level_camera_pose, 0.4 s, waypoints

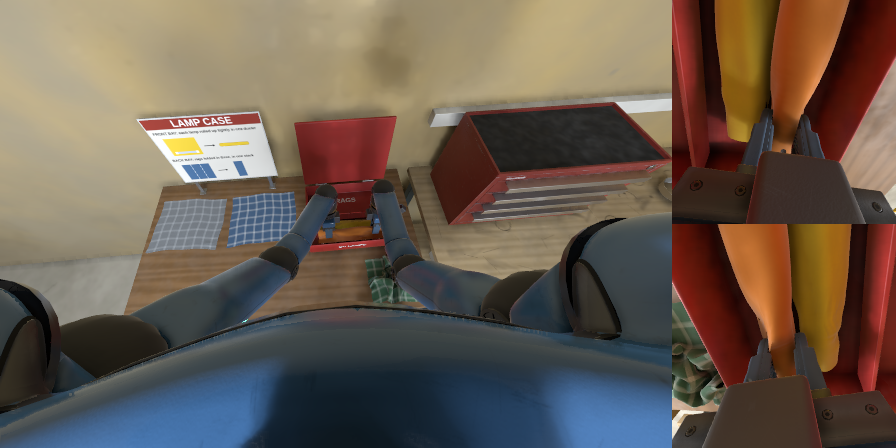R 166 864 423, 1 98 -18, -10 18 98, 24. L -31 864 402, 1 98 -18, 10 -18 -98, 24. Base. Head -6 63. Camera 919, 0 89 45, 100 0 0
R542716356501598482490518598024 L492716351501598482510482402024 B500500500 E500500

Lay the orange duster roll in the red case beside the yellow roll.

R542720352501598479490521597016 L493720347502598479510479403017
